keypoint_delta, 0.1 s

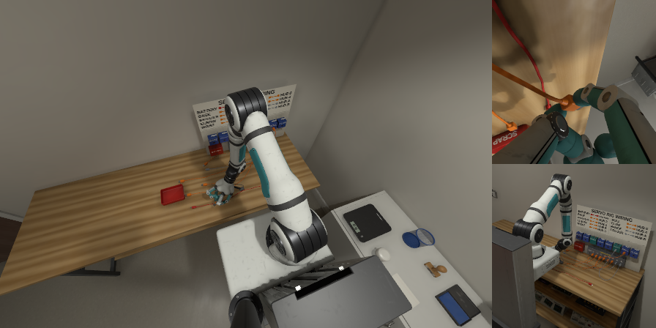R -157 877 351, -46 76 -46, -53 -65 -54, 38, tips 0 28 100, 14 -6 147, 16 22 108, -15 20 107, -15 -6 147. Camera 949, 0 83 56, 100 0 0

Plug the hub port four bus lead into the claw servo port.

R536471515495503513482497516t500500500i497501499m500500500r500500500l503501499
